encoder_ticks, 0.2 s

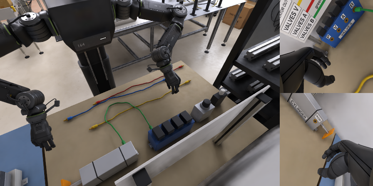R joints 77 81 -105 126 27 -58 68, 444 -351 932, 3 -19 -98, 100 -4 4, 25, tips 13 21 105, 20 58 105, 5 59 105, -9 33 56, -18 32 50. L joints 65 66 -89 123 27 -68 66, 479 267 933, 5 19 -98, -100 4 -4, 25, tips 13 -20 104, 20 -59 105, 6 -58 105, -8 -33 56, -18 -33 50. Torso joints 783. Base. Camera 832 -117 1505, -57 30 -77, 50 86 -4
2921,2969,854,3480,2356,1390,2824,25,13,21,105,20,58,105,5,59,105,-9,33,56,-18,32,50,2783,2803,1035,3453,2359,1278,2804,25,13,-20,104,20,-59,105,6,-58,105,-8,-33,56,-18,-33,50,783,0,0,2048

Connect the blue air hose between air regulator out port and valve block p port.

2921,2974,854,3491,2352,1385,2827,25,13,21,105,19,58,106,5,59,105,-9,34,55,-18,33,50,2782,2810,1035,3462,2355,1277,2806,25,13,-20,104,20,-59,105,6,-59,105,-8,-33,56,-18,-33,49,783,-10,4,2048
